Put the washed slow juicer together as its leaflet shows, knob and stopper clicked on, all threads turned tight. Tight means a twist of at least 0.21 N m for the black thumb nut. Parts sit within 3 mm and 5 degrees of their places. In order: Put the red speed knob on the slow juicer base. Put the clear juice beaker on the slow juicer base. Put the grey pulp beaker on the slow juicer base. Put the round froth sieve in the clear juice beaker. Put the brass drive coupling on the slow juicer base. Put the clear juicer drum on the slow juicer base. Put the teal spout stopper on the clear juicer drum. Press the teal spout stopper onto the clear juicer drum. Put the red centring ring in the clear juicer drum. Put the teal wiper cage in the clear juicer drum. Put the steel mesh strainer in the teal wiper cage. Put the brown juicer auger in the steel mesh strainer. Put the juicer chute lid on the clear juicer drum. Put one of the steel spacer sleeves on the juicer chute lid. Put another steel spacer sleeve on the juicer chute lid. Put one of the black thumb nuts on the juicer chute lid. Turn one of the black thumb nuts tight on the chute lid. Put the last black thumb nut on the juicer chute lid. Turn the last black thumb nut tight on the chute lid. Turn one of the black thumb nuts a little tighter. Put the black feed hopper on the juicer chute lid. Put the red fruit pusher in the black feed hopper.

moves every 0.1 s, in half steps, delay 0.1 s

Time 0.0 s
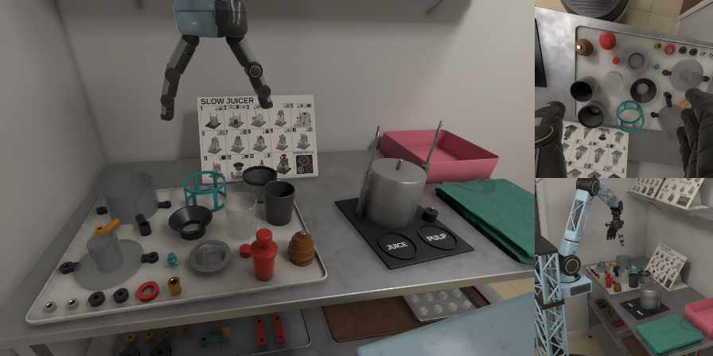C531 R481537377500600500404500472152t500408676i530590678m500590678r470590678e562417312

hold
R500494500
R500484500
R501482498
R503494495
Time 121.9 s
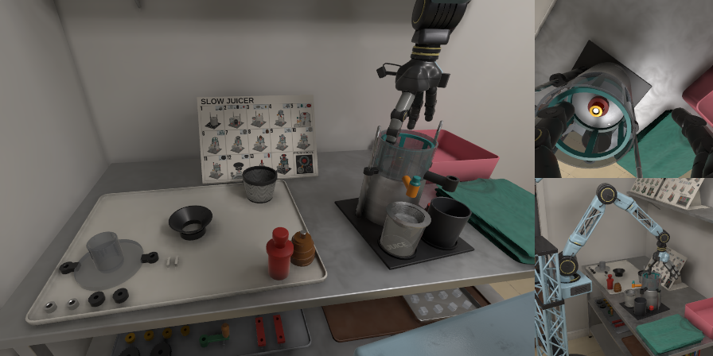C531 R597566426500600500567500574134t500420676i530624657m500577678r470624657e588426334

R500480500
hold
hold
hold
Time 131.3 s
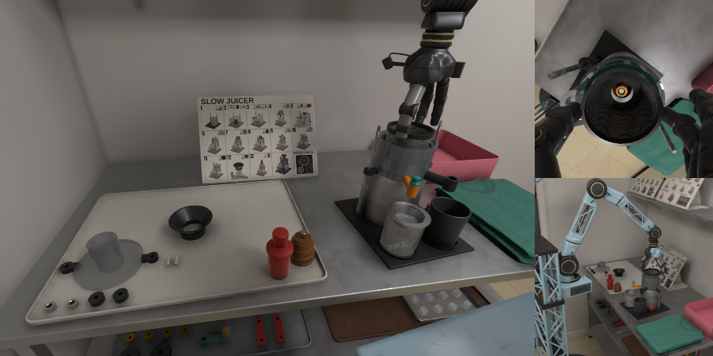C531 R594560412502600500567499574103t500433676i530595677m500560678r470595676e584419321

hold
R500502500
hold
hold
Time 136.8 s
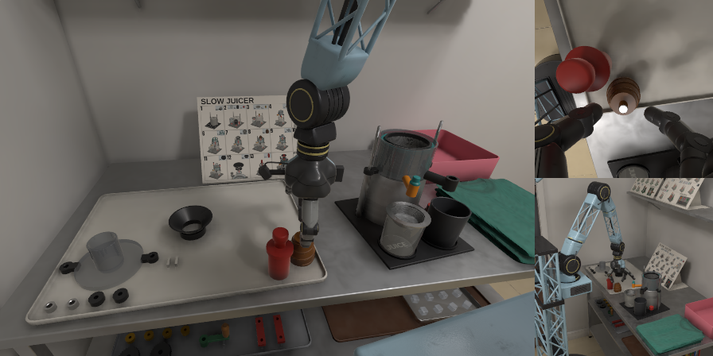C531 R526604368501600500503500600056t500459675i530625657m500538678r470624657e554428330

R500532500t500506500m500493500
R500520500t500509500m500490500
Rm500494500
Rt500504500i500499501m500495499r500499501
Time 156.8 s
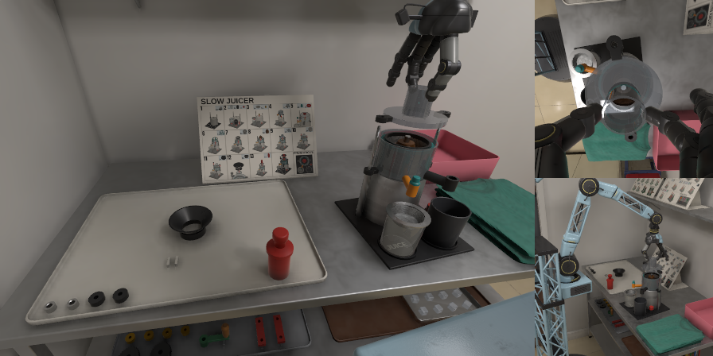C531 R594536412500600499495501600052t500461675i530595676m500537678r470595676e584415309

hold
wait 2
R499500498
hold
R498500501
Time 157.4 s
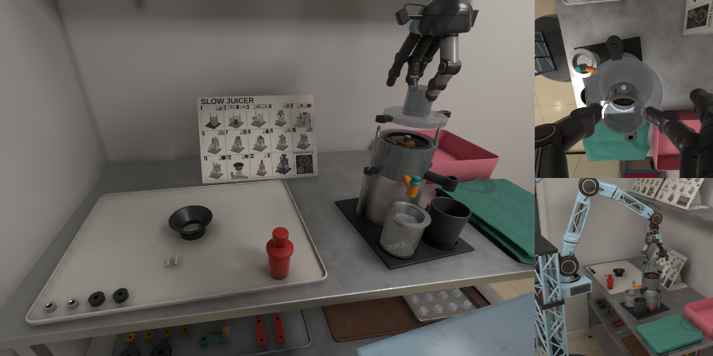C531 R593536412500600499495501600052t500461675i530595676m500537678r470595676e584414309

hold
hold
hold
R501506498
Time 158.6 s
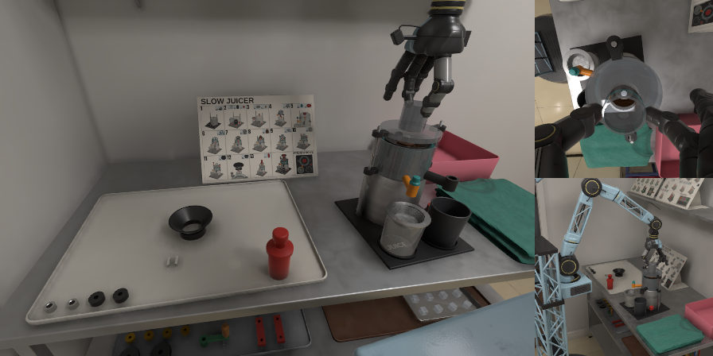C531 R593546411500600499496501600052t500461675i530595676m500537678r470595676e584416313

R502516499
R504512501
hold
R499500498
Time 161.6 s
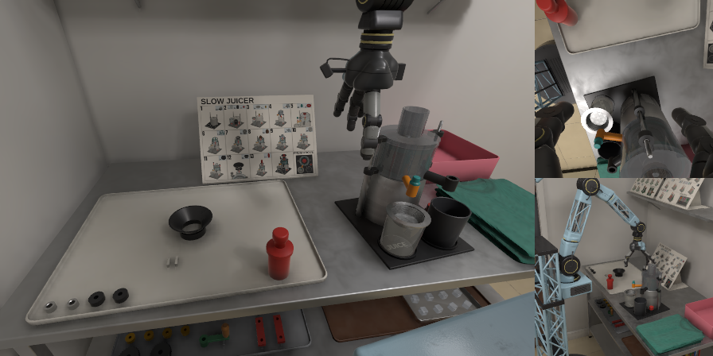C531 R554560395501600500508500600132t500421676i530624657m500576678r470625657e573415310

R397538458498516501500t500506500m500489500
R397540458500516500500t500507500m500489500
R397540458501516502500t500507500m500489500
R399538458501516502500t500508500m500489500
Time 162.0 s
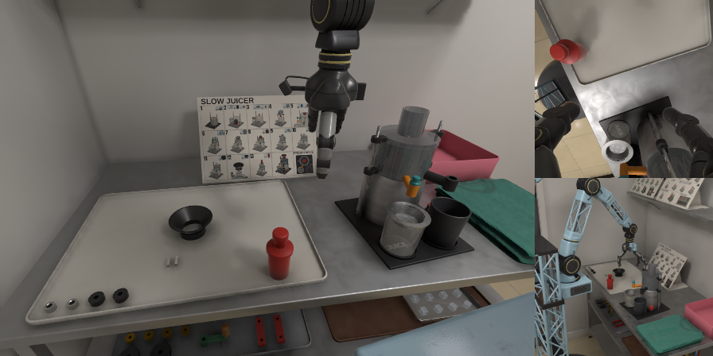C531 R533568387501600499520501598111t500428676i530624657m500563678r470625657e565417312

R399536458501516502500t500508500m500489500
R397538458501516502500t500509500m500495500
R397538458501516502500t500509500m500495500
R399538458501516502500t500509500
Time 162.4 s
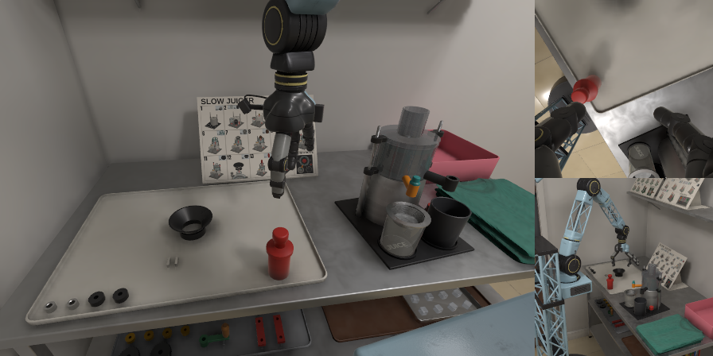C531 R512576378500600500531500595091t500437676i530624657m500551678r470625657e554420314

R399538458501516502500t500509500
R399538458500516500500t500501500i500499501m500494500r500499501
R397538458500516500500t500510499i500495504m500480497r500495505
R397538458501516502500t500501500i500501500m500501500r500500501
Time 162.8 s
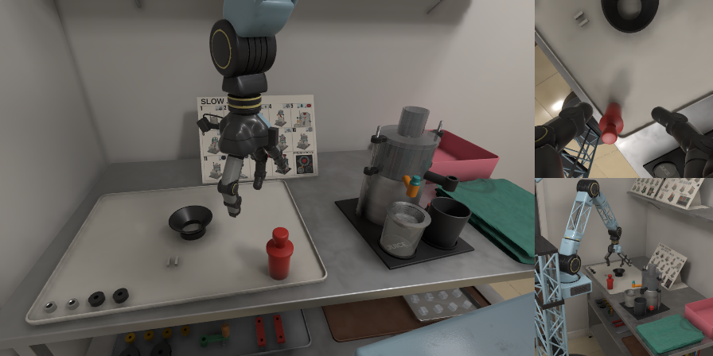C531 R491584370501600500542500591079t500445676i530624657m500548678r470625657e540426315

R397540458501516502500t500501500m500503500r500501499
R399538458501516502500t500501500m500511501
R397538458501516502500t500501500r500502498
R399538458501516502500
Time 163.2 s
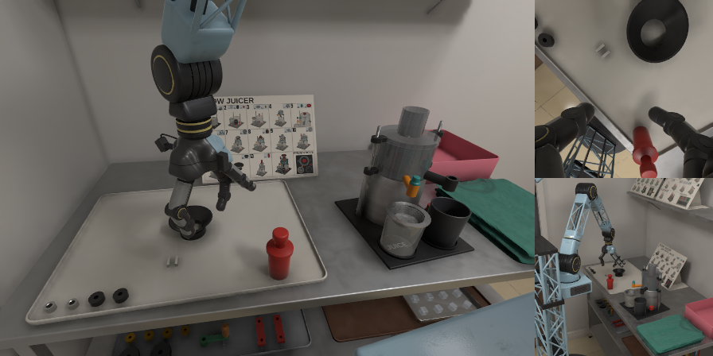C531 R470592361501600500552500585074t500448676i530625657m500545678r470622659e525433313

R399538458501516502500
R399538458501516502500e435544489
R397538458501514502500r500503497e434548487
R399538459499512502500e433550481
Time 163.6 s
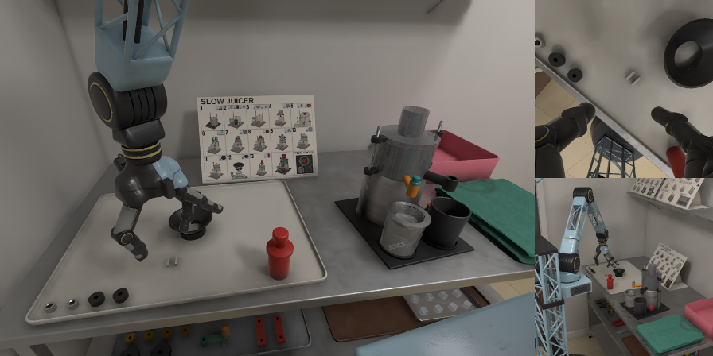C531 R449600353501600500562500578076t500449676i530625657m500548678r470623659e510442310

R399540458501510502500e433554477
R401538457501508502500e438554478
R408536461501506502500
R421532468501504502500
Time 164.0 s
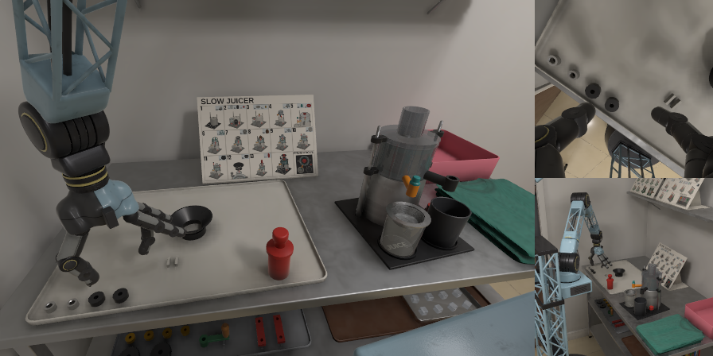C531 R429608344501600499568500573076t500449676i530625657m500548678r470622659e496453306

R439528475
R460522482
R479516491
R491510496
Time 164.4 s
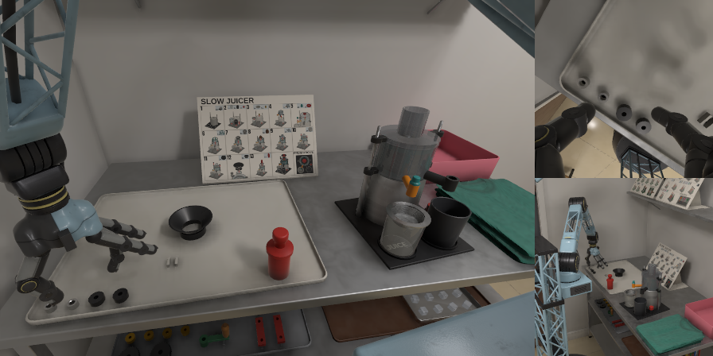C531 R416614339501600500569500572076t500449676i530625657m500548678r470622659e488462303

hold
hold
hold
hold
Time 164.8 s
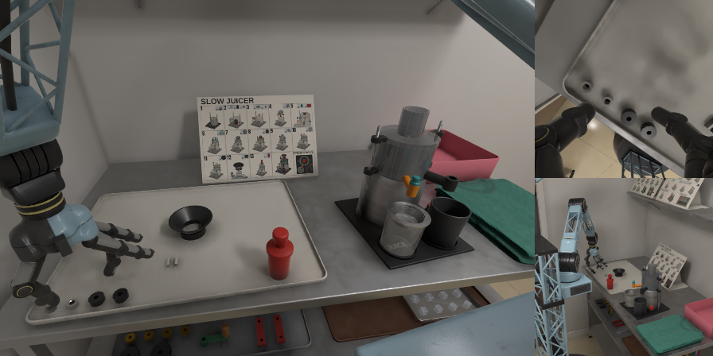C531 R414615338500600500569500572076t500449676i530625657m500548678r470622659e487463302

R501510502
R499520502500502500500
R499528502
R501528502
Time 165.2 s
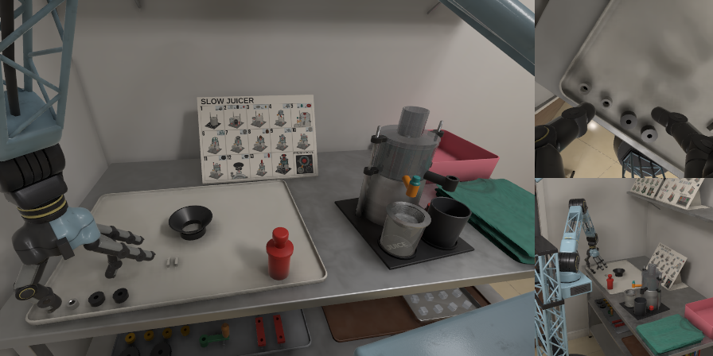C531 R414618339500600500570500572076t500449676i530625657m500548678r470622659e486464303

R506518507
R511510511
R517504518
R522502521
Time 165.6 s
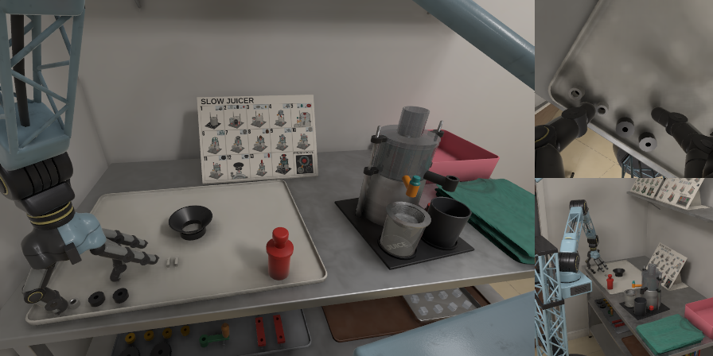C531 R415622340500600500570500572076t500449676i530625657m500548678r470622659e485466304

R523498523
R521498523
R517496518
R514492513
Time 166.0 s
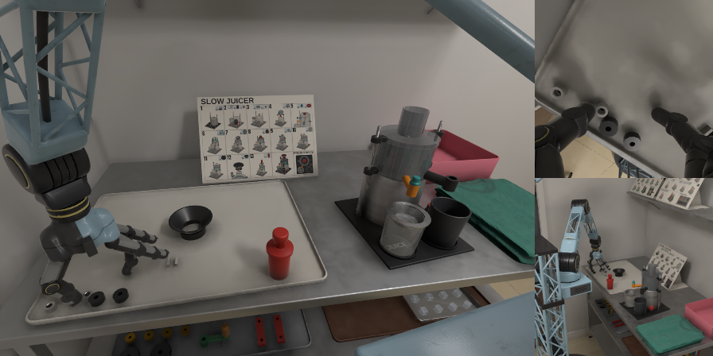C531 R420622345500600500570500572076t500449676i530625657m500548678r470622659e487465307

R506482507
R502474501
R499474498
R499478498
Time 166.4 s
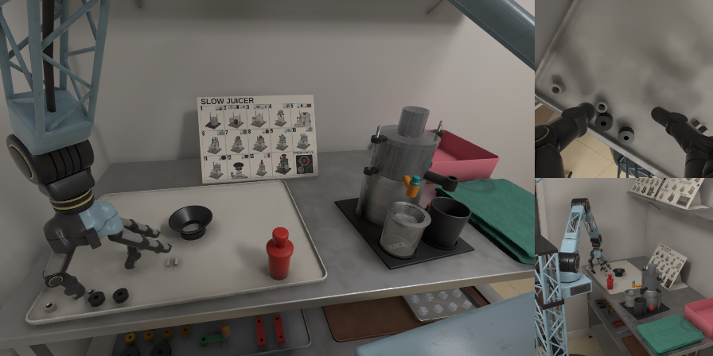C531 R421618346500600500570500572076t500449676i530625657m500548678r470622659e488463308

R498486499
hold
hold
hold
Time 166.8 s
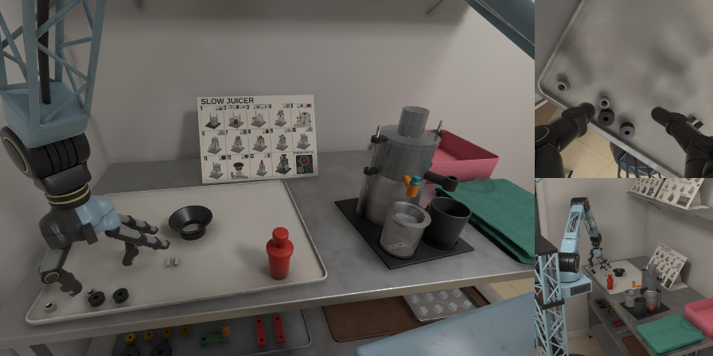C531 R420616345500600500570500572076t500449676i530625657m500548678r470622659e489461307

R502488499
R500480500
R496486495
R490502488500498500500
R480522479500494500500
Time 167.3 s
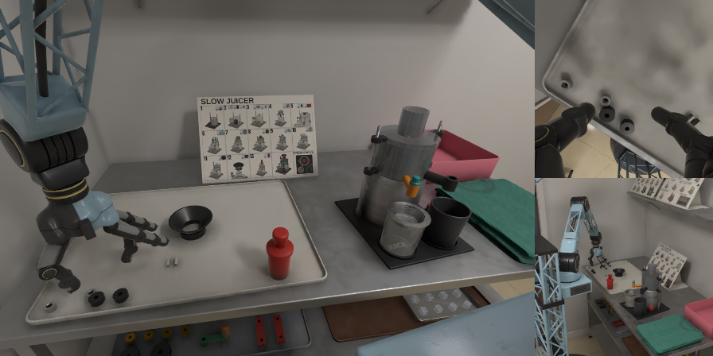C531 R420613345500600500570500572076t500449676i530625657m500548678r470622659e490460306

R474532474500492500500t500502500m500498500r500503498
R481536476t500505496m500495495
R488528487t500509491m500491490
Rt500510486m500490486
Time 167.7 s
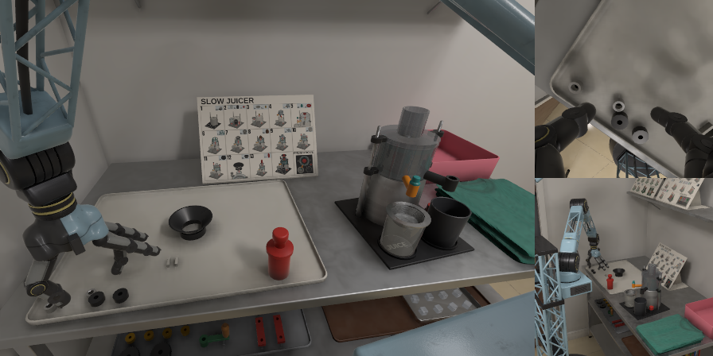C531 R416619341500600500567500574072t500451675i530625657m500546677r470623658e486464305

R500504500t500511485m500490487
Rt500510490m500491492
Rt500507494m500491496
hold
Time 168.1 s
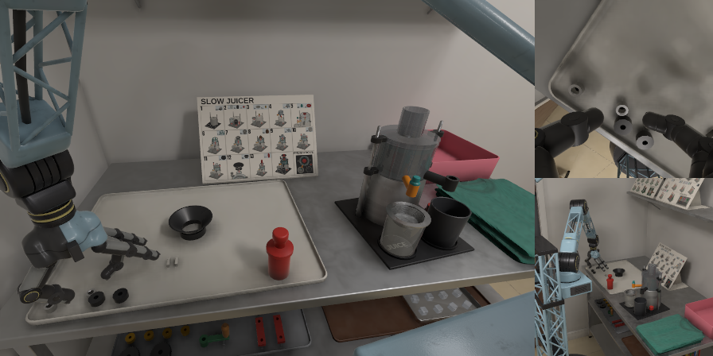C531 R416621340500600500567500574045t500464660i530625657m500532661r470625657e485466304

Rt500502500m500495500
R500502500t500503501m500497500
R499514498t500497504m500499500
R499526498t500501500i500497503m500495498r500497502
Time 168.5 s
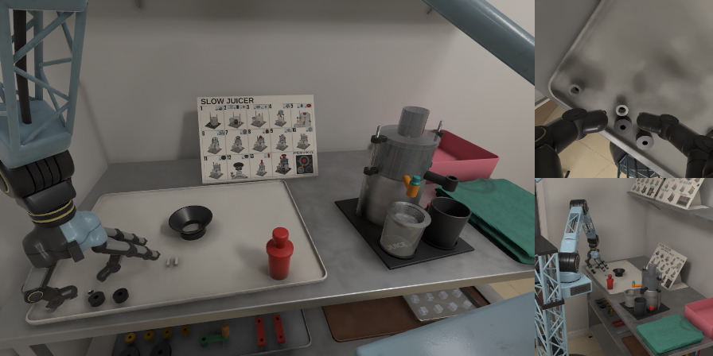C531 R416621340500600500567500574033t500469657i530625657m500526660r470625657e485466305

R499532498t500502500i500500501m500499500r500501500
R500526500t500507499m500498500
R500514500t500509500i500501499m500496501r500502499
Rt500511500
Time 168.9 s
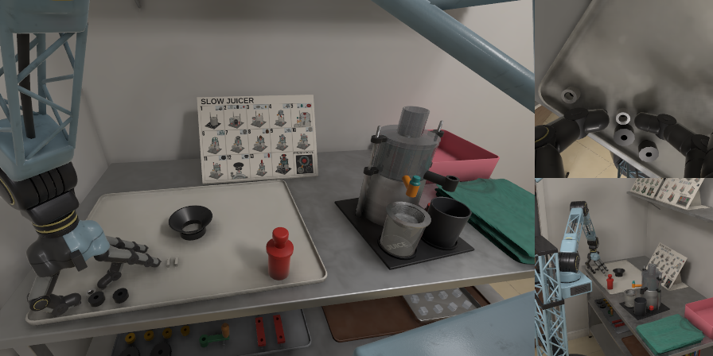C531 R415626340500600500567500574029t500471658i530624658m500523660r470625657e483469305

Rt500509500m500495500
R502500499t500502500m500495500
Rt500502500m500496500
Rt500498499i500501499m500498499r500499501
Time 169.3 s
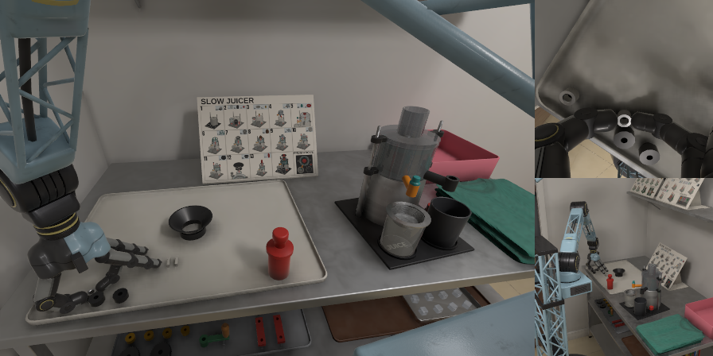C531 R415627340500600500567500574015t500480658i530623658m500518660r470625657e483470305

Rt500500498i500497502m500497498r500496504
Ri500494505r500492507
Rt500503498i500493506m500495498r500491507
Rt500503499i500494505m500496499r500492507
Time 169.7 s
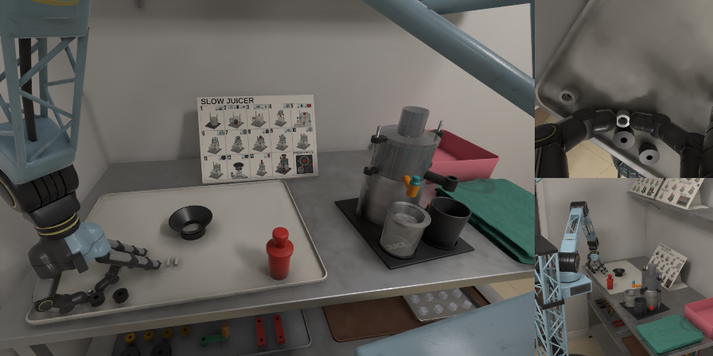C531 R416627340500600500567500574014t500479657i530619662m500517659r470621660e483470305

Ri500494505r500493505
Rr500492506
Rt500503499i500494504m500496498
R499494498r500492506
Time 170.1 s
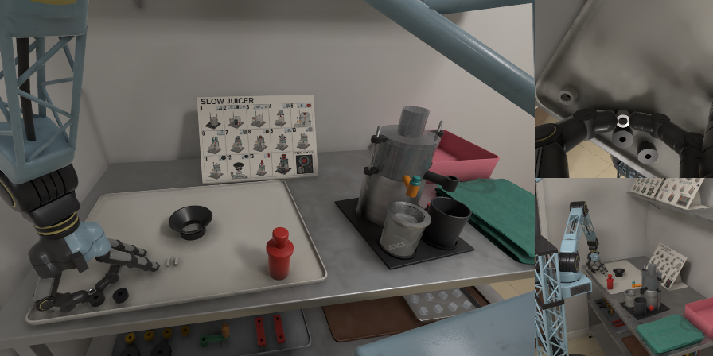C531 R416627340500600501567499574013t500480657i530617664m500516660r470616664e483470305

R499480496
R509462502i500493505r500495503
R528448513498498501500i500493505
R555442526m500495498r500499500
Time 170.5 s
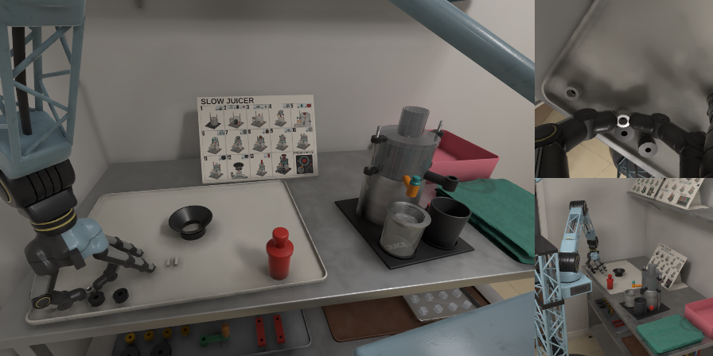C531 R416623340500600500567500574013t500480657i530611668m500516660r470609669e484467304

R579440536498496501500i500498501r500496502
R594444540500494500500r500494503
R601446542500492500500r500494503e573434530
R601452542499490498500i500498501r500495503
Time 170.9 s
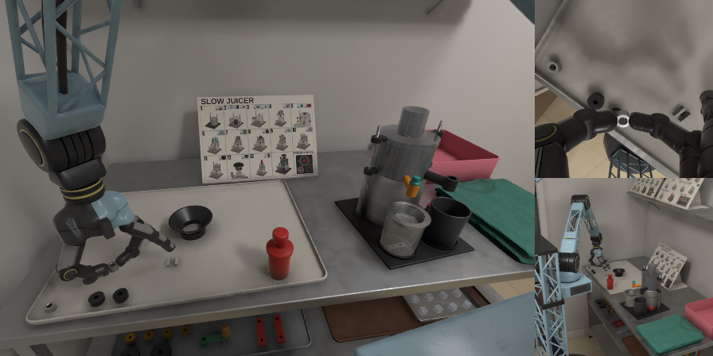C531 R430611346499600500565500576013t500480657i530606671m500516660r470605671e495454308

R602454544499486498500
R602456544499486498500
R602456544499486498500i500498501
R602456544499486498500
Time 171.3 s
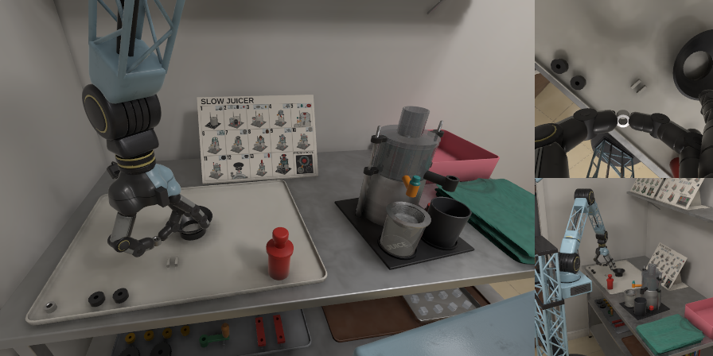C531 R451602355499600500558500581013t500480657i530604672m500516660r470601674e511442313

R602456544499486498500
R601454542499486498500t500503500i500498501
R602454544499486498500
R602456544499486498500
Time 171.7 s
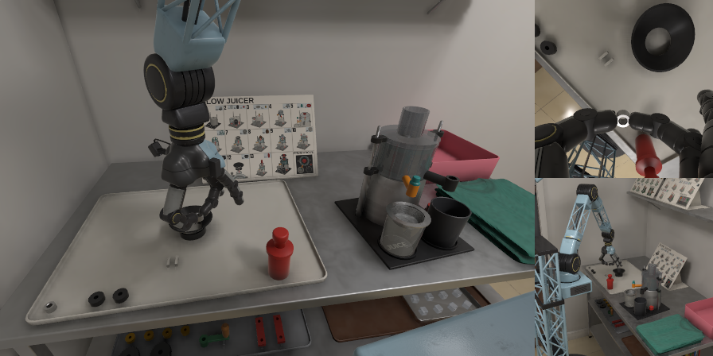C531 R471593363500600500550500587013t500480657i530603673m500516660r470600674e526433316

R604456544499486498500
R604456544499486498500i500498501
R602456544500486500500
R601456542500484500500
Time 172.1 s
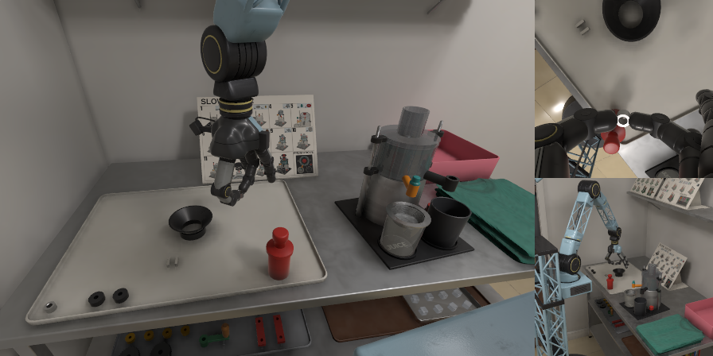C531 R492584372500600500540500591013t500480658i530601673m500516660r470600674e541426316

R602456544499484498500
R602456544499486498500
R602456544499486498500
R602456544499486498500
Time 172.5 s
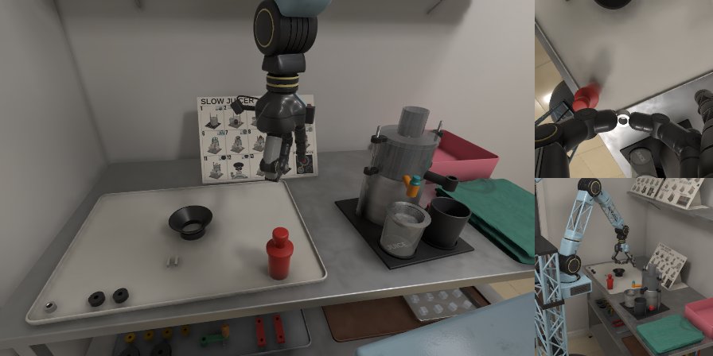C531 R513575381500600500530500595012t500480658i530600674m500516660r470600674e555420315

R603456542499486498500
R602456544499486498500
R602456544499486498500
R602456544499488498500
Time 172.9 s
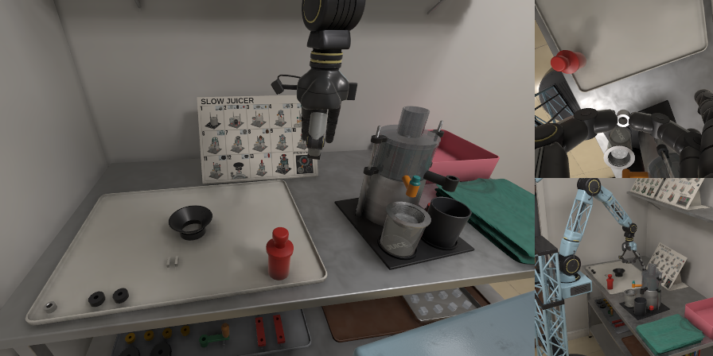C531 R533566390500600500520500598012t500480658i530600674m500516660r470600674e566417312

R601458542499490498500
R601458542500492500500
R599460541500492500500
R587466538
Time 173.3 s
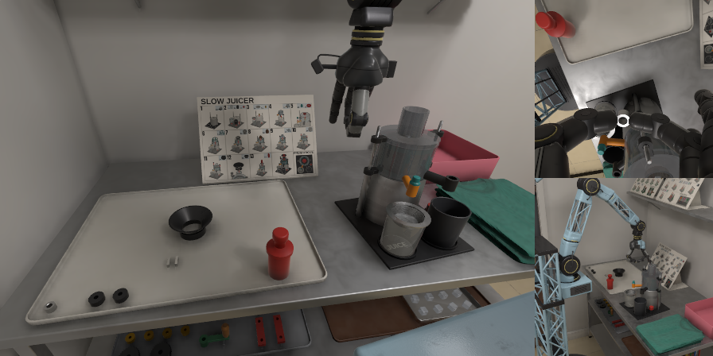C531 R554557399500600500513500599012t500480658i530600674m500516660r470600674e574415311

R571472532
R550484522499500498500
R531494514
R514506506
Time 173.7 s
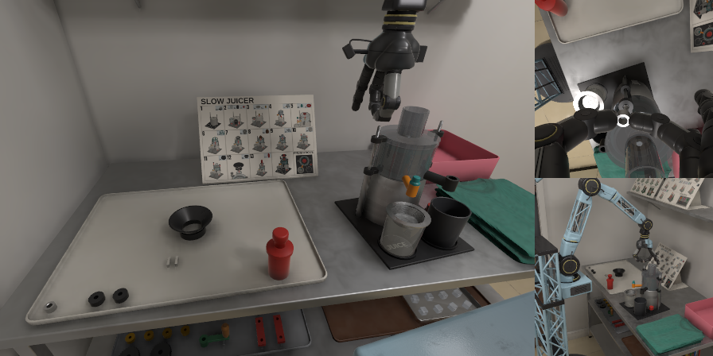C531 R569551405499600499510501599012t500480658i530600674m500516660r470600674e578415311

R504516501
R502518499
hold
R500502500
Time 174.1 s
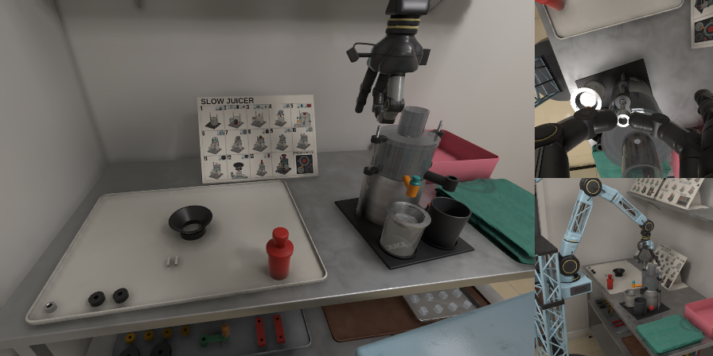C531 R571554406500600499510501599012t500480658i530600674m500516660r470600674e578416313

hold
hold
R499506498
R499512496
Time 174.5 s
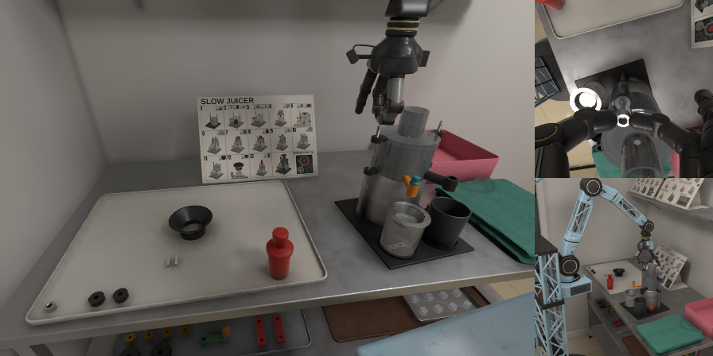C531 R571554406500600499510501599012t500480658i530600674m500516660r470600674e578416313

R499516498
R498518501
R500520500
R500522500502500499500
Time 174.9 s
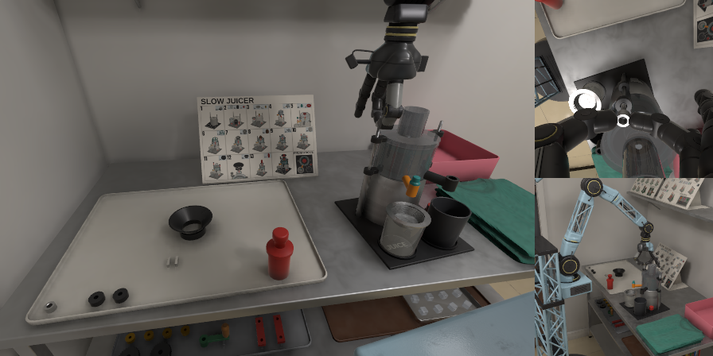C531 R571557406500600499510501599012t500480658i530600674m500516660r470600674e578417315

R500522500
R500522500
R500518500
R500514500
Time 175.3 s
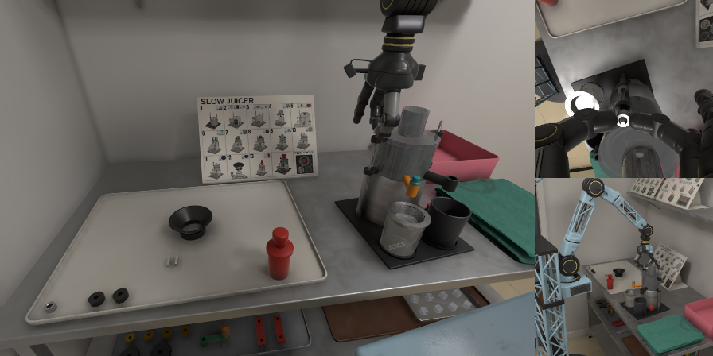C531 R571562406500600500510500599012t500480658i530600674m500516660r470600674e577418317

hold
hold
R500500500
hold
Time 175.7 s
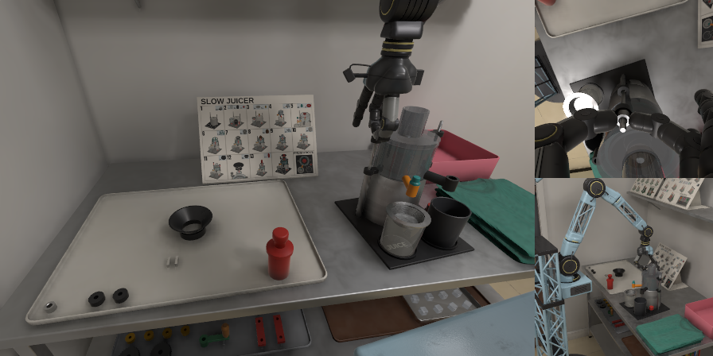C531 R571563406500600500510500599012t500480658i530600674m500516660r470600674e577418318

hold
Rt500501499m500498499
R500498500t500499500m500499500
Rm500501500
Rt500499500
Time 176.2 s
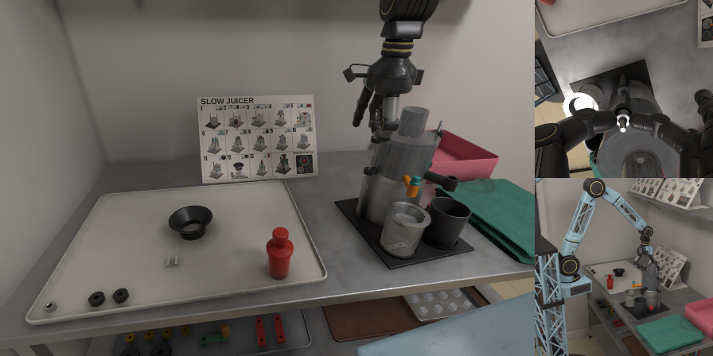C531 R571563406500600500510500599014t500479658i530600674m500516660r470600674e577418318

Rt500499500m500501500
Rt500498500m500501500
Rt500494500i500502499m500506500r500502499
R500496500t500495500i500513492r500512492
